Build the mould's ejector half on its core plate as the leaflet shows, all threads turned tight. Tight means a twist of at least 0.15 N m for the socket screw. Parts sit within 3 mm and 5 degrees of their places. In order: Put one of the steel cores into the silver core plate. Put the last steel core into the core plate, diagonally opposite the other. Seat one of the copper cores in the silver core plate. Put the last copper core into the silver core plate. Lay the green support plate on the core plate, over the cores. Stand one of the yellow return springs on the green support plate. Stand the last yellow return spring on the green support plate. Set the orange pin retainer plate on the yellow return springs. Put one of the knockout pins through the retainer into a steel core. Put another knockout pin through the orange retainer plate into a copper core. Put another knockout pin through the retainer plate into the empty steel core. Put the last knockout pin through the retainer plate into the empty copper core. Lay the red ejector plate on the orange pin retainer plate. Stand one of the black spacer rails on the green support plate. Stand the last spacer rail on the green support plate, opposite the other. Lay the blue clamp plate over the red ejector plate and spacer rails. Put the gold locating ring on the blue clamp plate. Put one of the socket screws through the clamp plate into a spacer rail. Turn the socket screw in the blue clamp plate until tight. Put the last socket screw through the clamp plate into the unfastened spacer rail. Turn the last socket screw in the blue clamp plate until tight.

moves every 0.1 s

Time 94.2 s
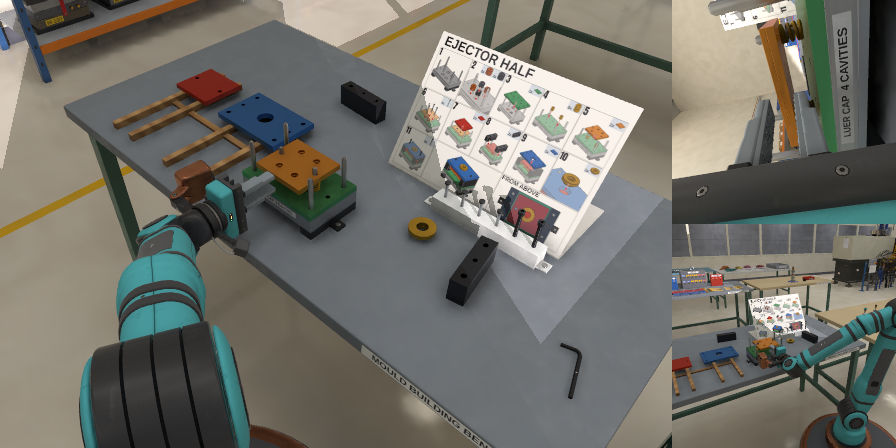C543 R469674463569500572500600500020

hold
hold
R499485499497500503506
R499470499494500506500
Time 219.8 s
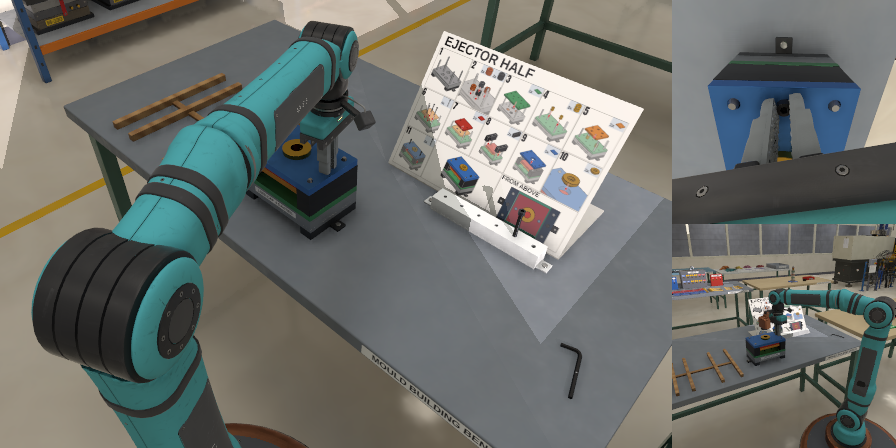C543 R496665461500600500442500418012

R500498499500573500500
R500498499500574500500
R500498499501574499500
R500498499500574499500
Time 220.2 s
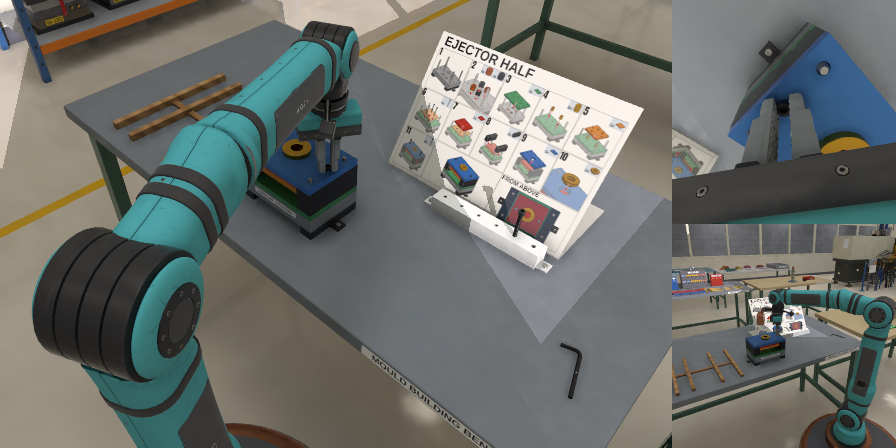C543 R496665461499600500401499488012

R500498499500573499500
R500498499500573499500
R500498499500574499500
R500498499500574499500
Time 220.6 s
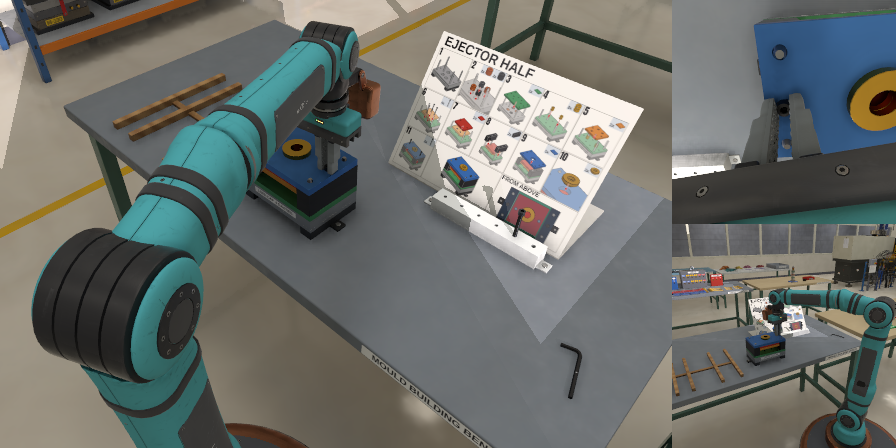C543 R496665461499600500424500566012

R500498499500574499500
R500498499500573499500
R500498499500573499500
R500498499500574499500
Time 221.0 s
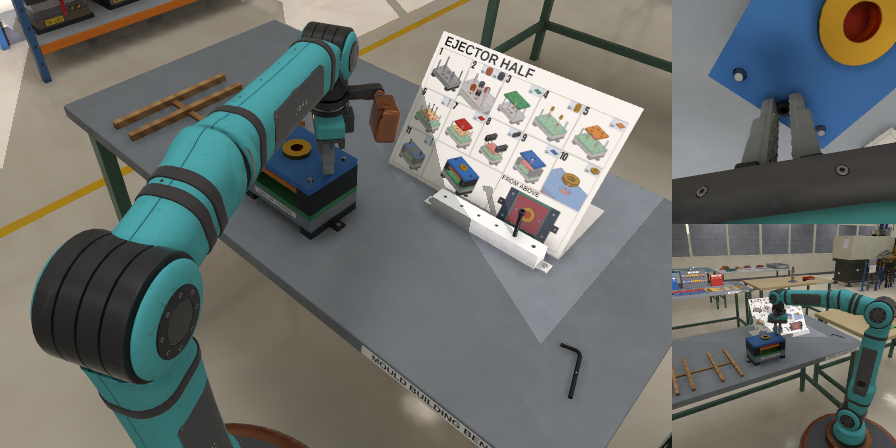C543 R496665461500600500498500600012

R500498499500574500500
R500498499500574500500
R500498499500573500500
R500498498500573500500
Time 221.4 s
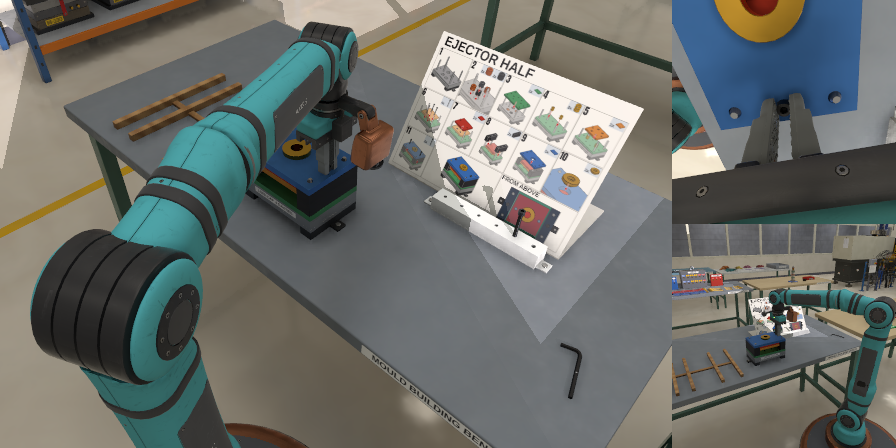C543 R496665461500600500565500576012

R500498498500573500500
R500498498500570500500
R500498499500551500500
hold
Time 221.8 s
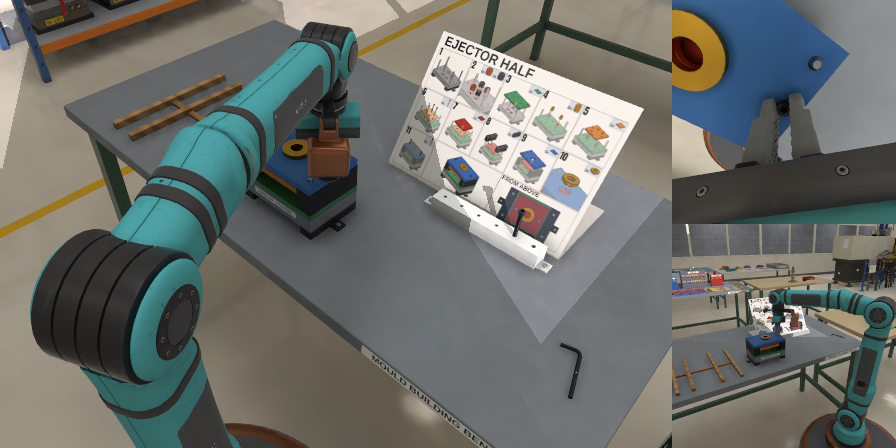C543 R496665461500600500600500498012

R500498499500511500500
hold
hold
hold
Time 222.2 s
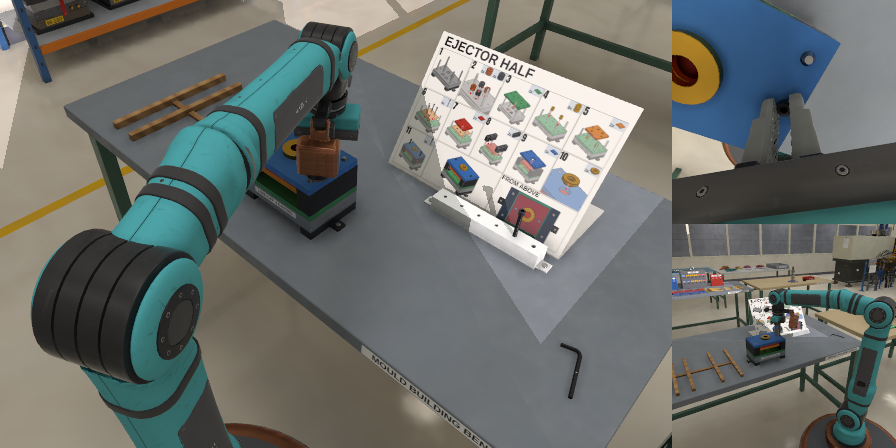C543 R496665461500600500599500489012

R500498498500476500510
R500498498500453500509
R500498499500435500500
R499498499500429500500
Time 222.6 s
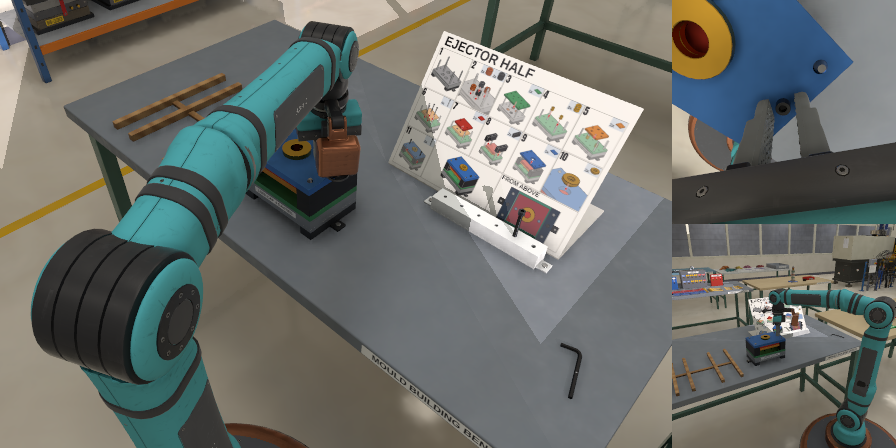C543 R496665461500600500596500528021

R499499499500427500500
R499499499500426500500
R500499499500426500500
R500499499500426500500
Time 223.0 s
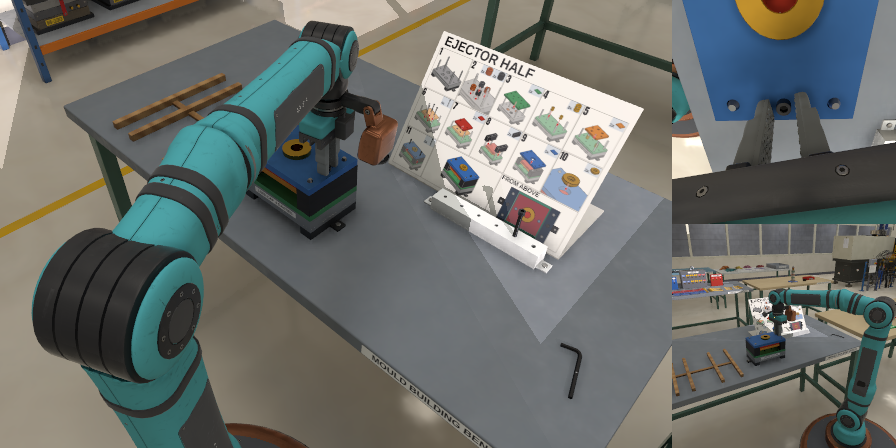C543 R496665461500600500553500585021

R500499499501427500500
R499499499501427500500
R499499498501427500500
R499498498500426500500
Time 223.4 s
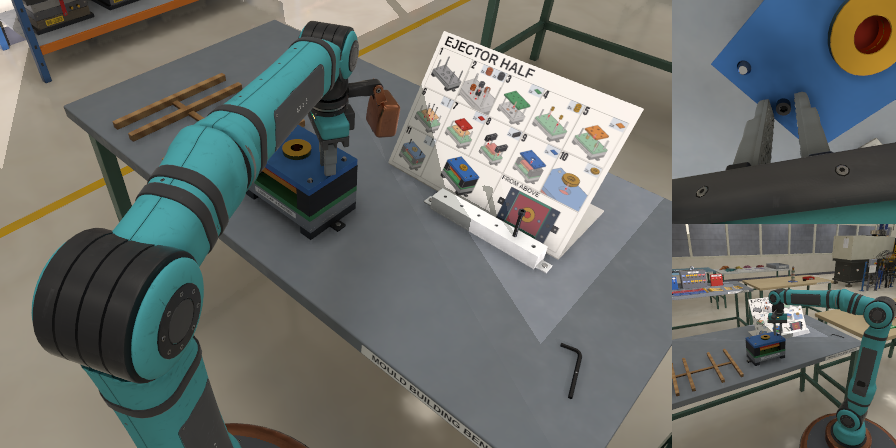C543 R496665461500600500463500593021

R500498499500426500500
R500498499500426500500
R500499499501427500500
R500499499501427500500
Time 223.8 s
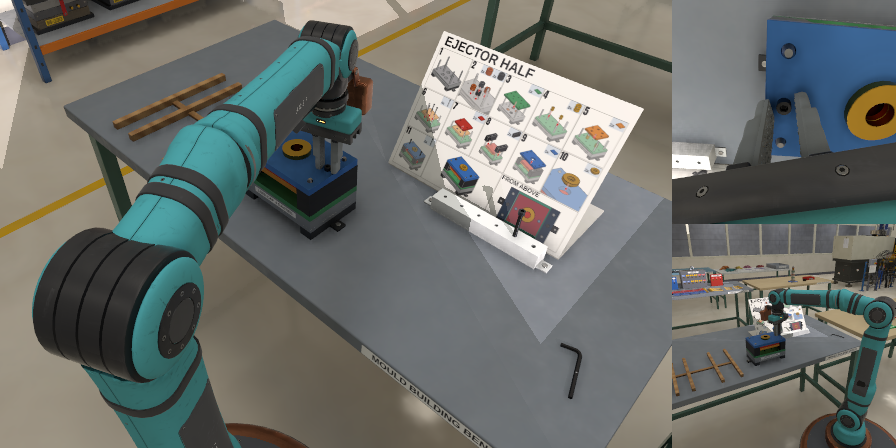C543 R496665461500600500406500535021

R500499499500427500500
R500499499500426500500
R499499499500426500500
R499499498500426501500
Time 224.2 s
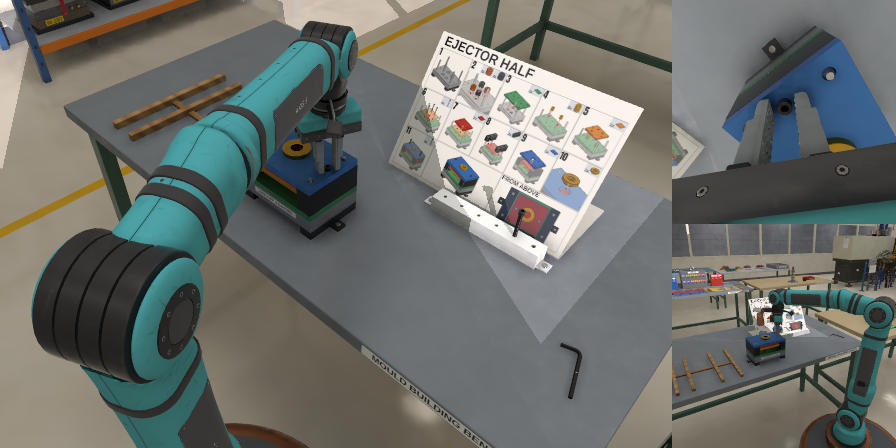C543 R496665461500600500411500454021

R499498498500426501500
R500499499500427500500
R500499499500427500500
R500499499500427500500
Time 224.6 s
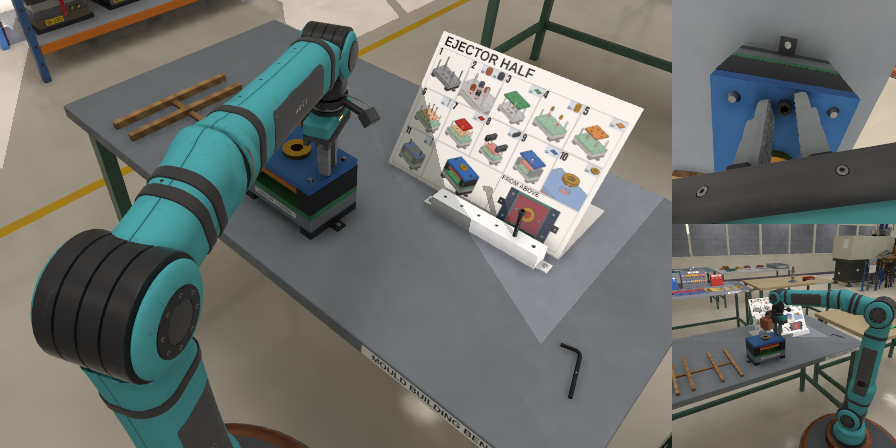C543 R496665461500600500474500403021

R500498499500426500500
R500498499500426500500
R499499499500426500500
R499499499500430500500
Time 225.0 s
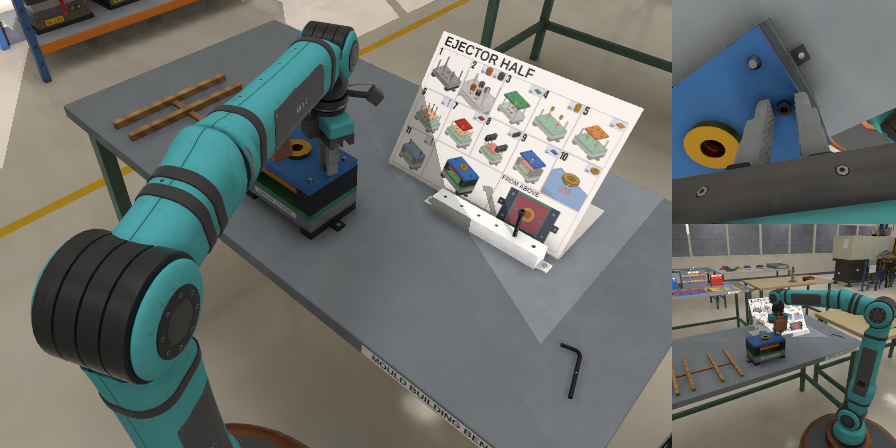C543 R496665461500600500555500416021

R499499499500450500500
R500499499500472500500
hold
hold
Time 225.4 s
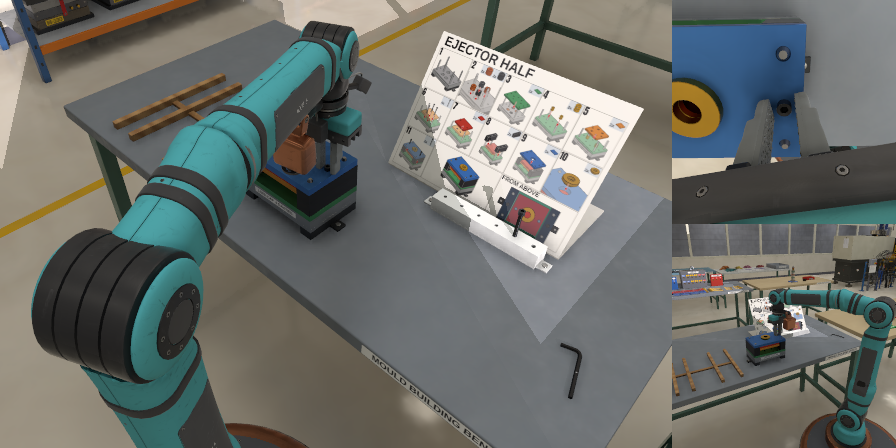C543 R496665461500600500585500448021

hold
hold
R499499498500523499479
R499499498500545499500
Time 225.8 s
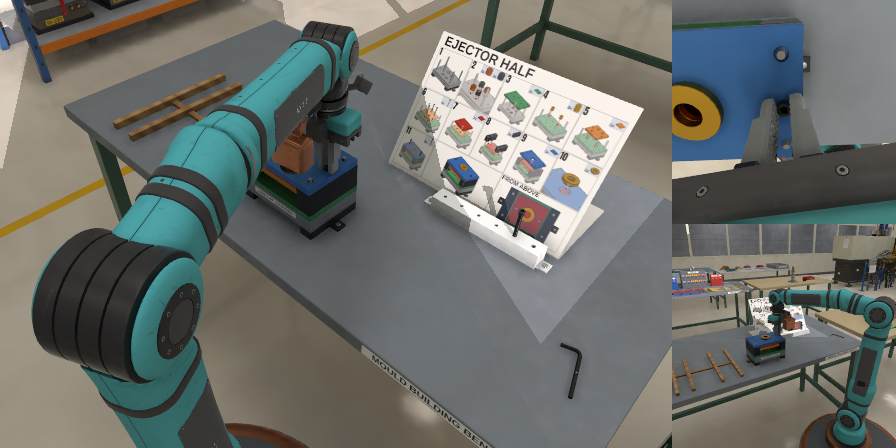C543 R496665461500600500579500439012

R499499498500562500500
R499499498500569500500
R499499498500571500500
R499499498500571500500
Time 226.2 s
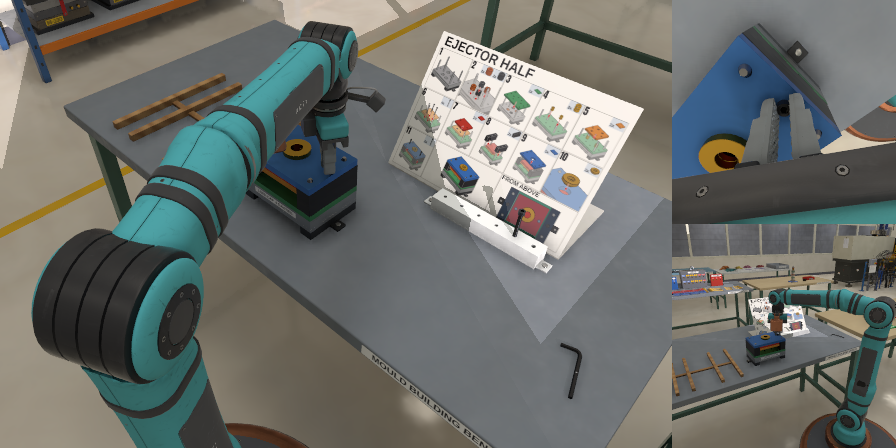C543 R496665461500600500515500401012

R499499499500571500500
R499499499500571500500
R499499499501571500500
R499499499501571500500
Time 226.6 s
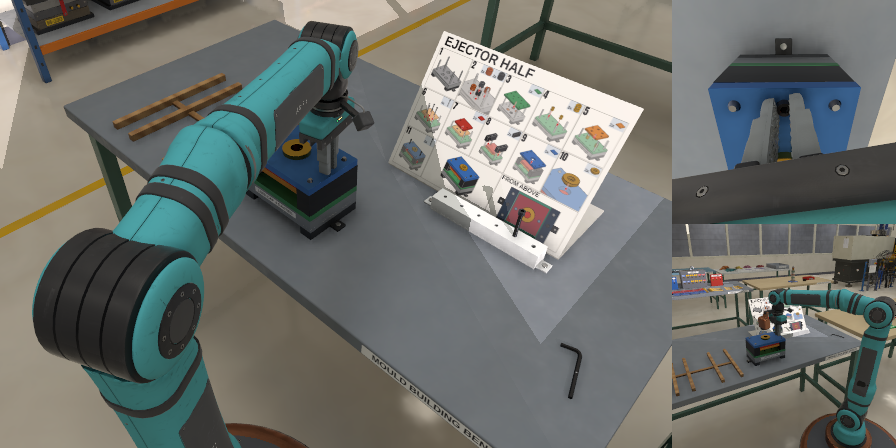C543 R496665461500600499440500420012

R499499499501571500500
R499499499501571500500
R499499499501571500500
R499499499501571500500
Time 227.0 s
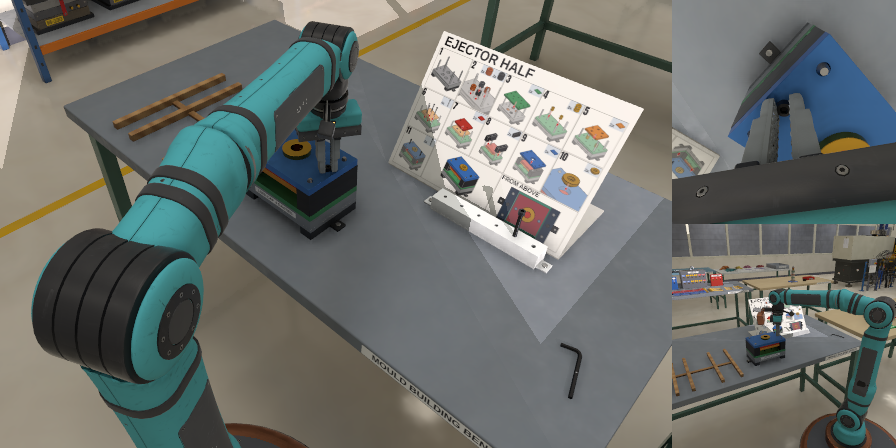C543 R496665461500600500401500488012

R499499499500571500500
R499499500500571500500
R499499500500571500500
R500499500500571499500
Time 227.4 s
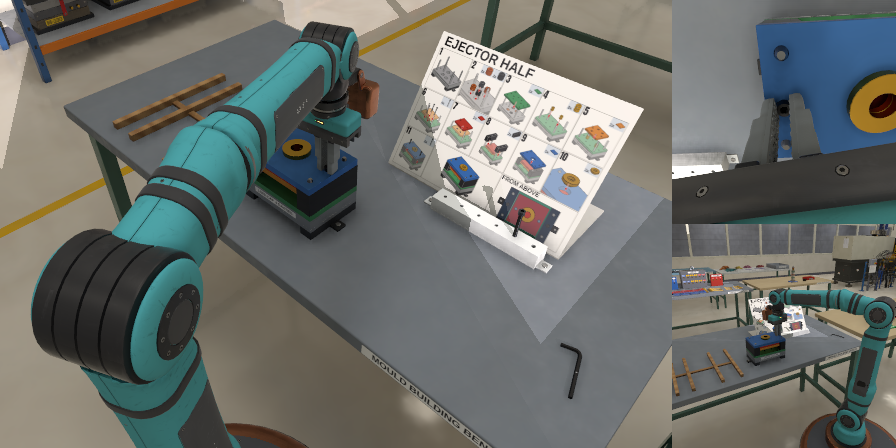C543 R495665461499600500417500555012

R500499500500571499500
R500499500500570499500
R500499499500570499500
R500499499500570500500
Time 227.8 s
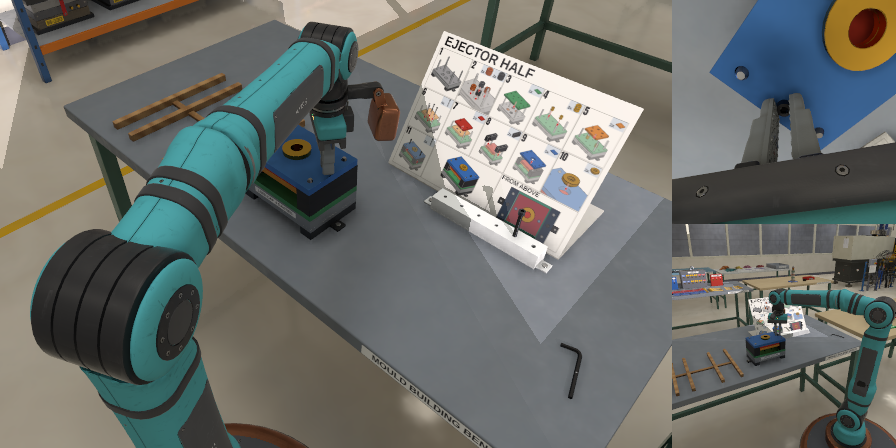C543 R495665461500600500492500600012

R500499499500571500500
R500499499500571500500
R500499499500571500500
R500499499500571500500
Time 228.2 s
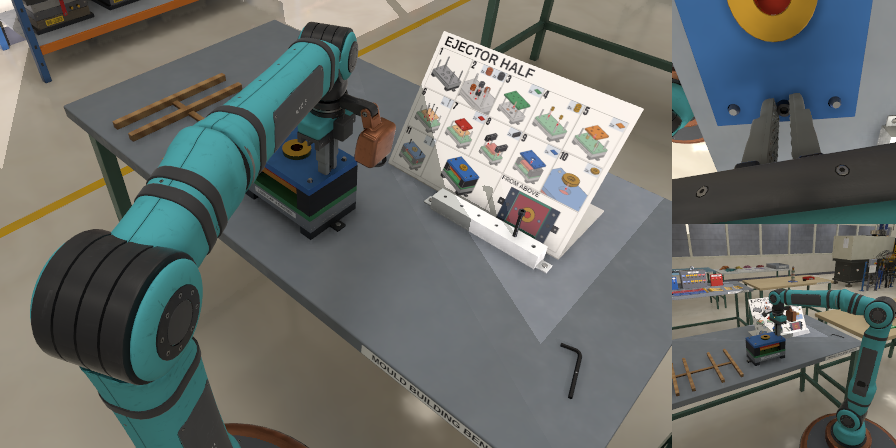C543 R495665461500600500566500575012

R500499499500571500500
R500499499500567500500
R500499499500548500500
R500499499500527500500
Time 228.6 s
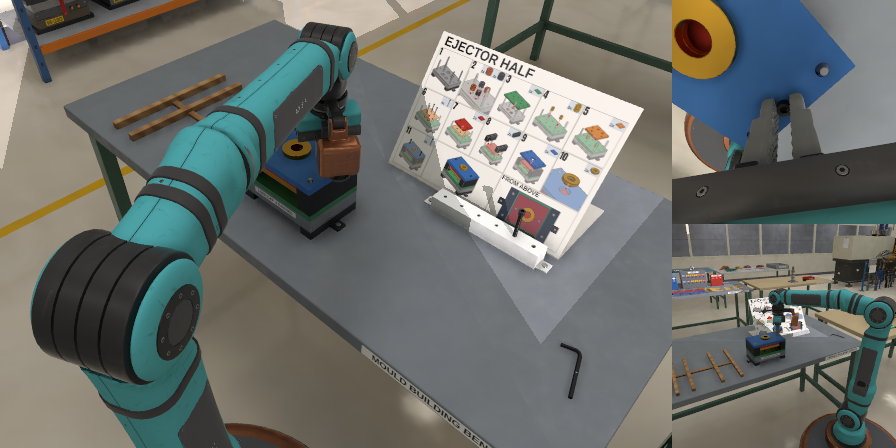C543 R496665461500600500598500521012

hold
hold
hold
hold
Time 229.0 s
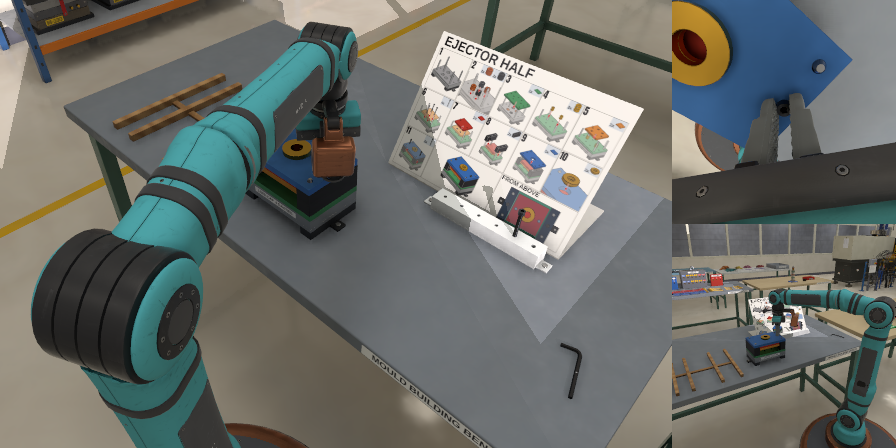C543 R496665461500600500599500512012

R500499498500480500510
R500499498500459500509
R500499498500442500500
R499498499500436500500
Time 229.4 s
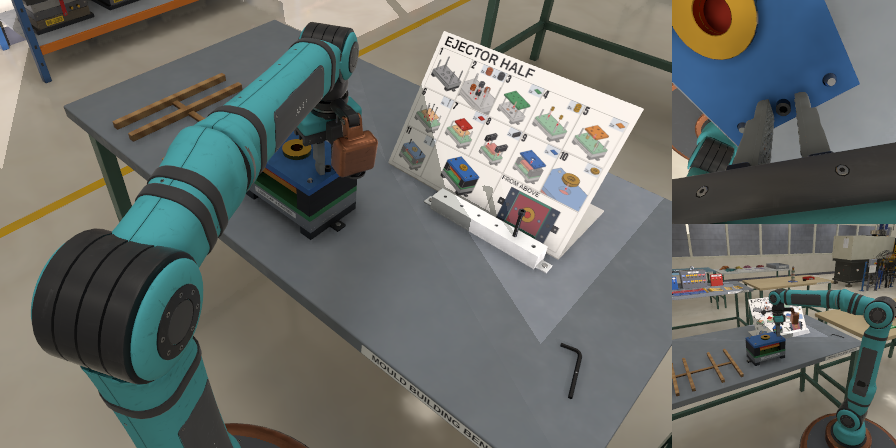C543 R496665461500600500585500553021

R499498499500434500500
R499499499500434500500
R499499499500434500500
R499499499500434500500
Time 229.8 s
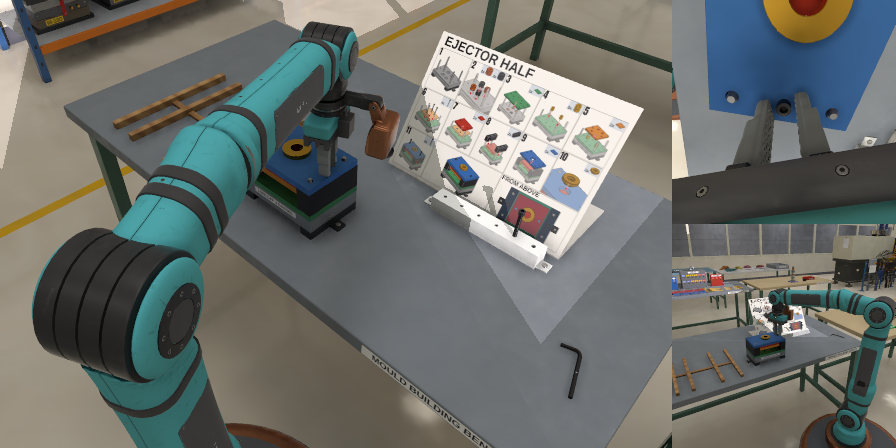C543 R496665461500600500525501597021

R500499499501434500500
R500499499501434500500
R500499498501434500500
R499498498500437500500
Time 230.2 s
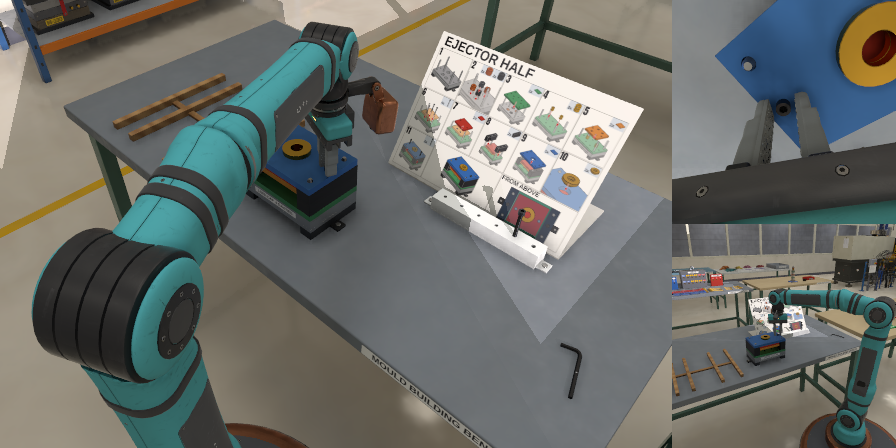C543 R496665461500600500453500588021

R499498498500455500500
R500498499500475500500
R500499499
hold
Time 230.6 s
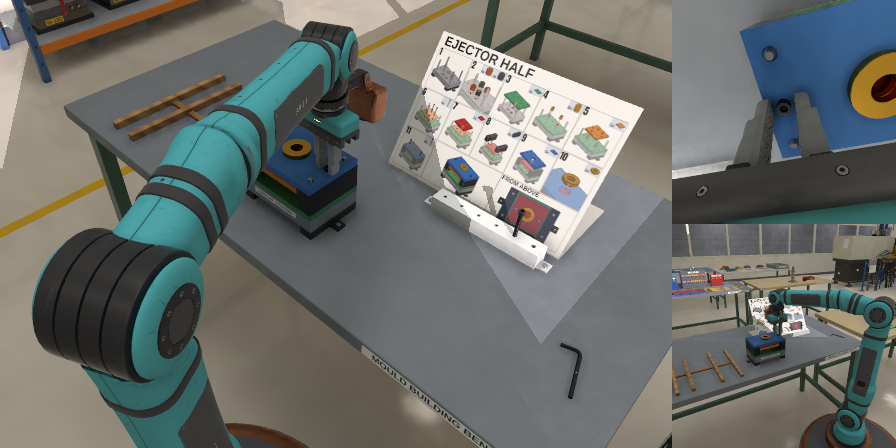C543 R496665461500600500428500570021

hold
hold
R500499499501523500479
R500499499501543500500
R499498499500542500500
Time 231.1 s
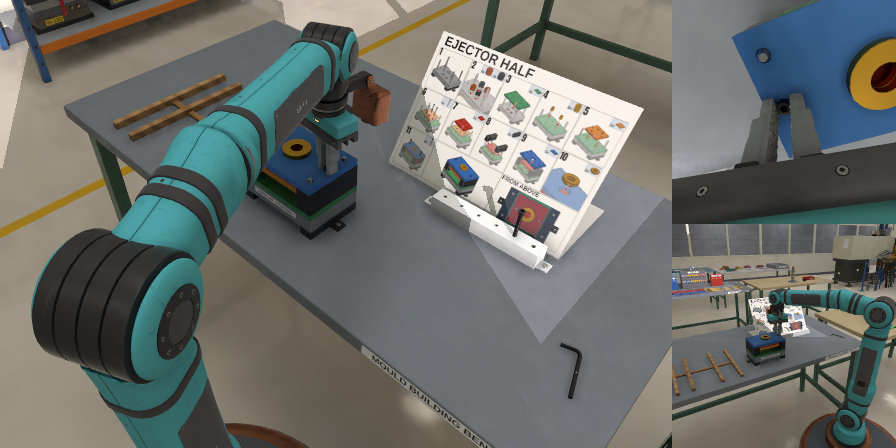C543 R496665461500600500443500582013

R499498499500526500500
hold
hold
hold
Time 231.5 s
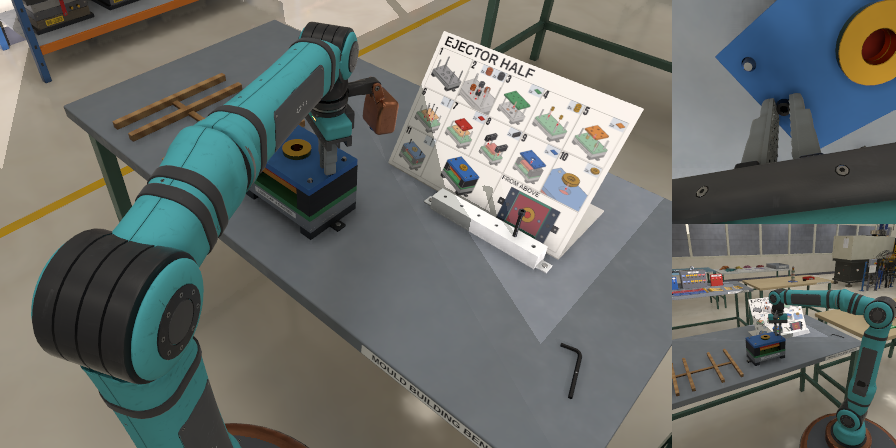C543 R496665461500600500463500593012

hold
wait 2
R500498499500519500500
R500498499500539500500
R500499499500554500500
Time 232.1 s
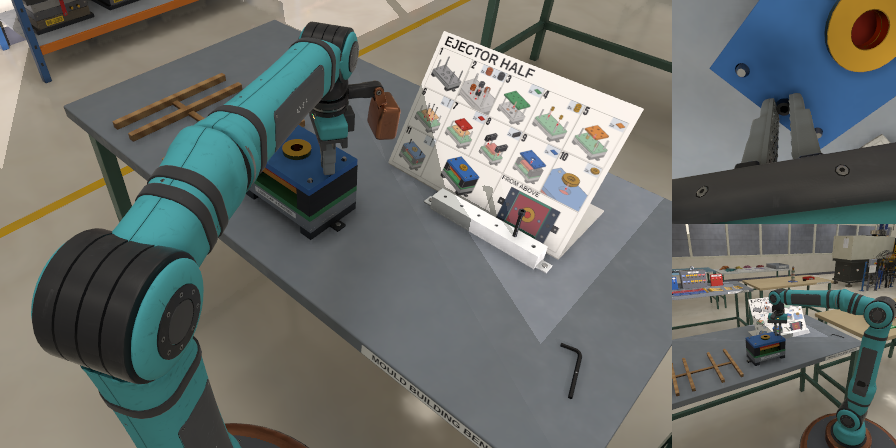C543 R496665461500600500486500599012

R499499499500557500500
R499499499500542500500
hold
hold
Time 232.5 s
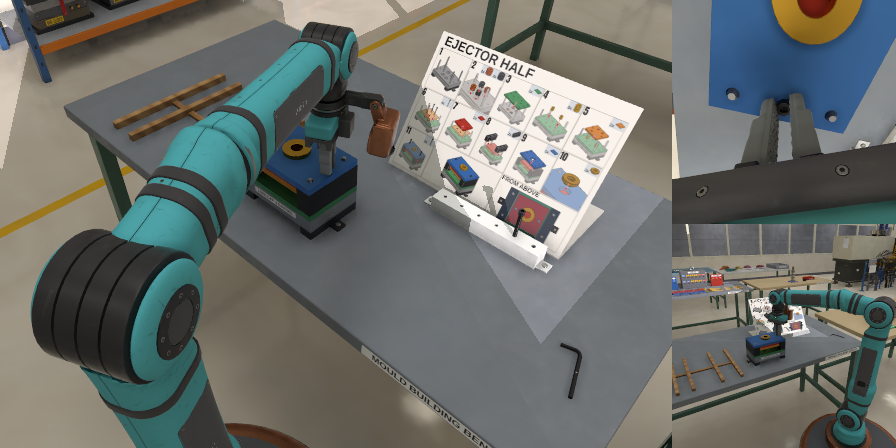C543 R496665461500600500529500596012

R500499499500503500500
hold
hold
hold
R500499499500500500510
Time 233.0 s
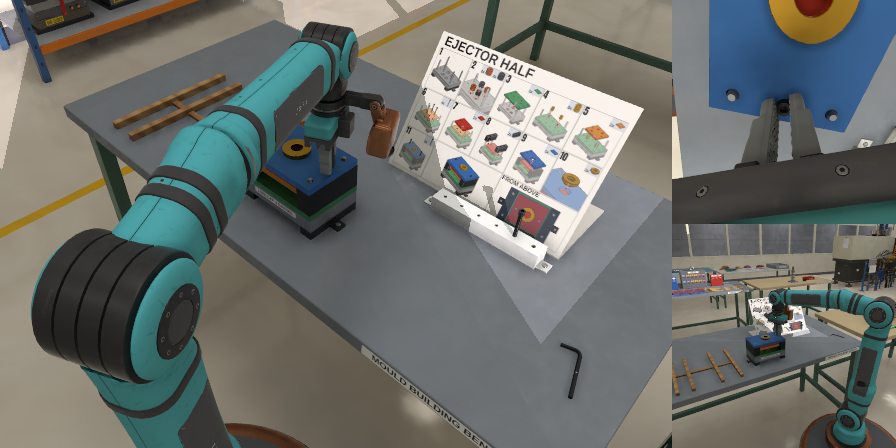C543 R496665461500600500531500595012

hold
hold
hold
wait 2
R504490498500497500504
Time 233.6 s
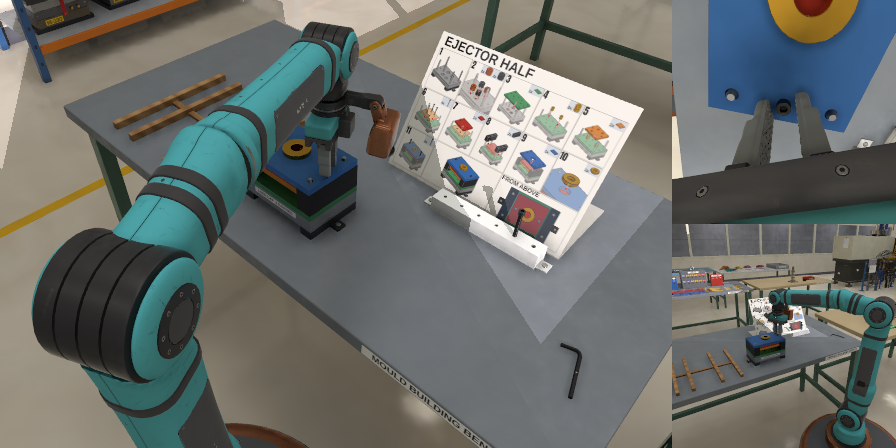C543 R496665461500600500531500595022

R510483497500492500500
R518483495500486500500
R525490493500480500500
R529496492500477500500
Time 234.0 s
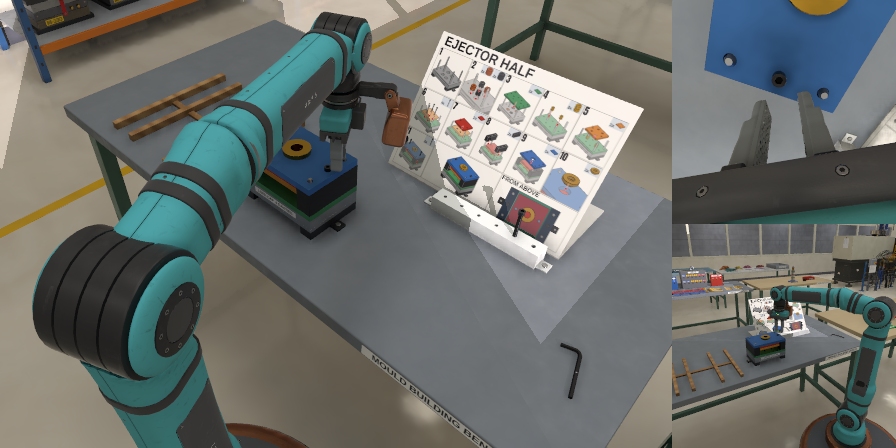C543 R502661460500600500515500599026

R532499492500475499500
R532500491501474499500
R532500491501474499500
R532500491500474500500
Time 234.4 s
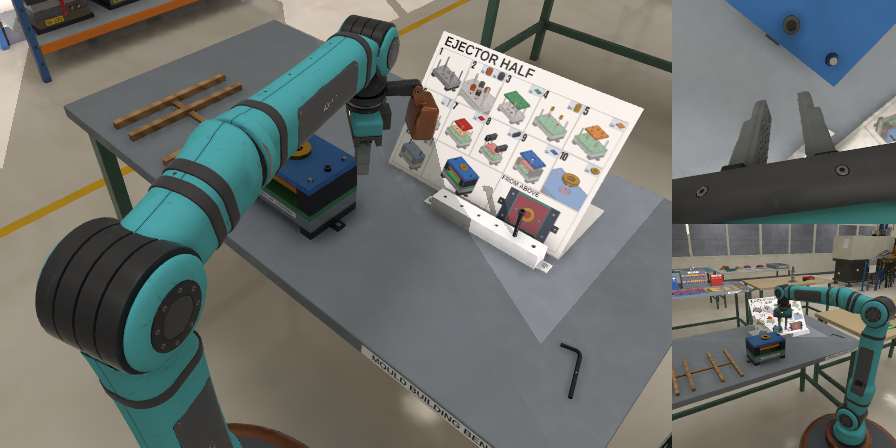C543 R512661457500600500485500599026

R532500492500475500500
R532500492500475500500
R532499492500475500500
R532499491500474499500
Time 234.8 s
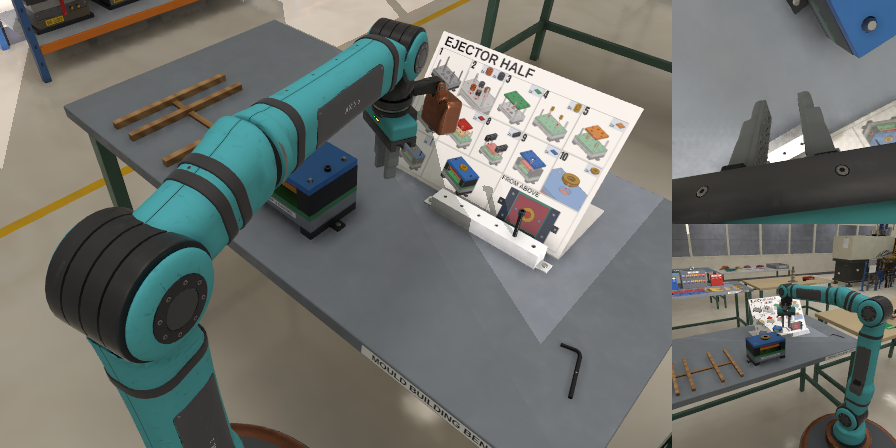C543 R523661455499600500458500591026

R532499492500474499500
R532500492500474499500
R532500492500475500500
R532500491500475500500
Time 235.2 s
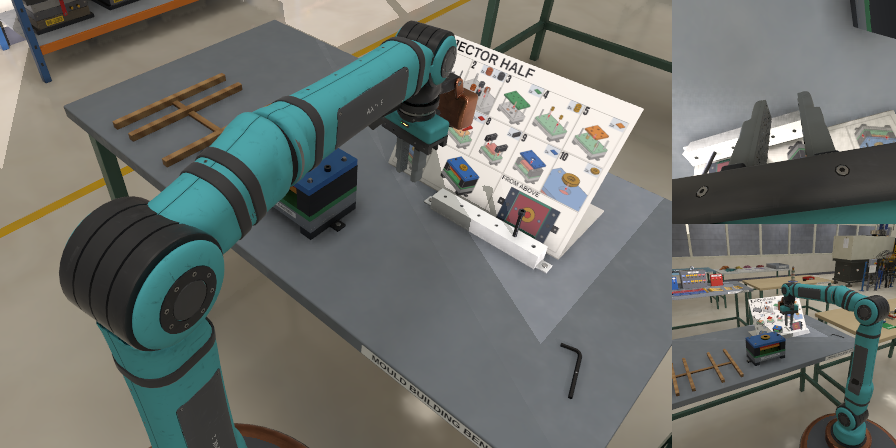C543 R532662453500600500436500577026

R532500491500475500500
R532500492500474500500
R532500492500474500500
R531500492500474500500
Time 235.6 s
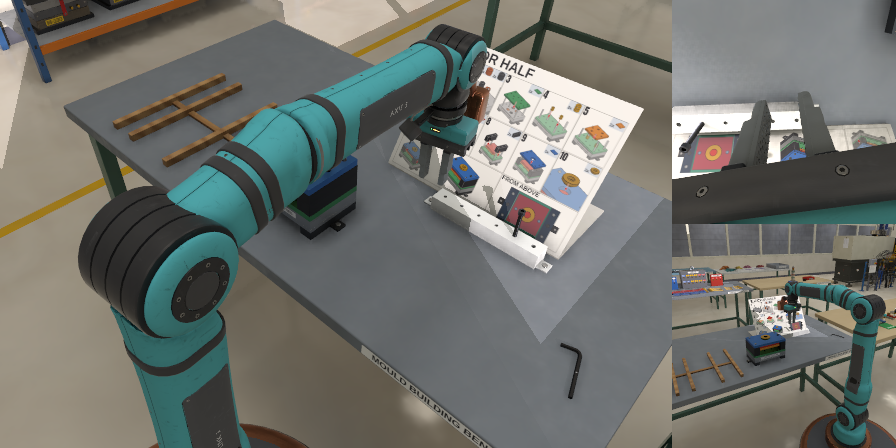C543 R544662451499600500415500552026

R532499491500475499500
R532499492500475499500
R532500492500475500500
R532500492500474500500
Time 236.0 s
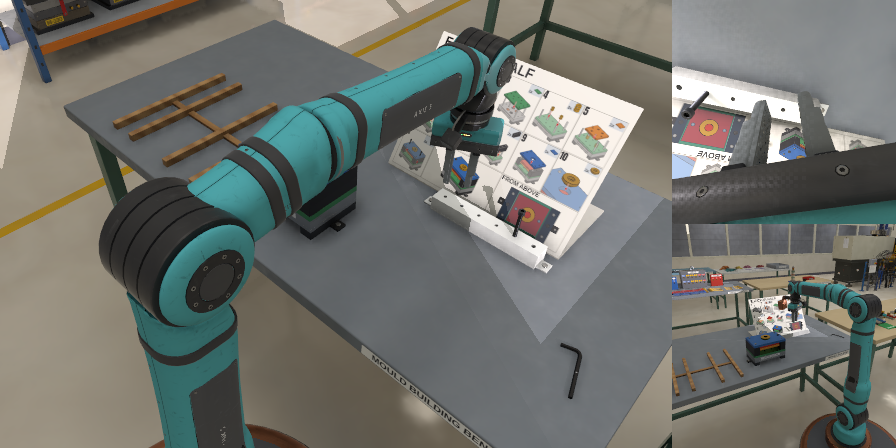C543 R554662449500600500404500529026

R532500492500474500500
R532500492500474500500
R532500492500475500500
R532499492500475500500
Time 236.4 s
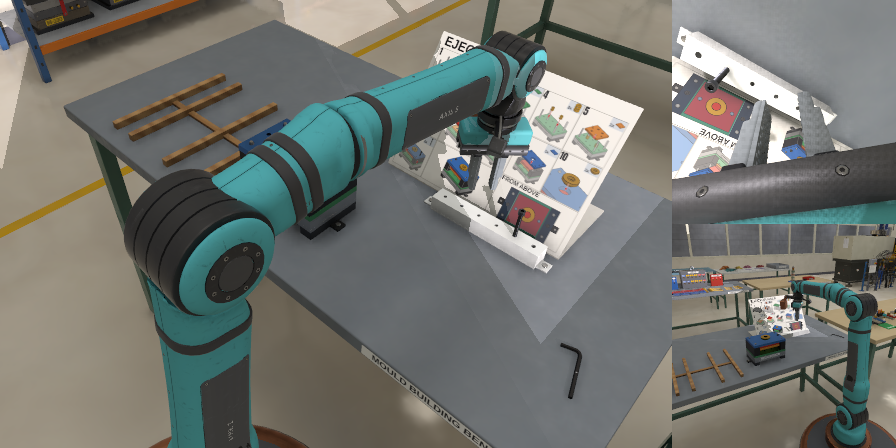C543 R564662446500600500400500500026

R532500492500475500500
R531500492500475500500
R531500491500475499500
R531504492500475499500
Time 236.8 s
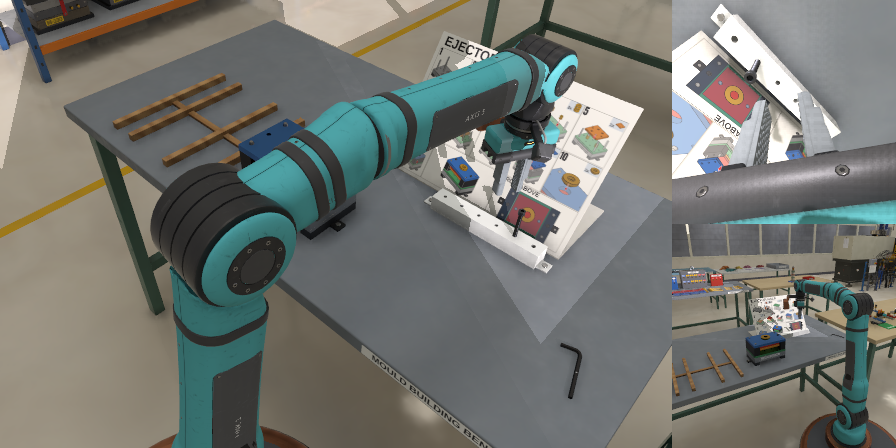C543 R576663444500600500405500468026

R530510492500476500500
R523517494500482500500
R515523496500488500500
R506518497
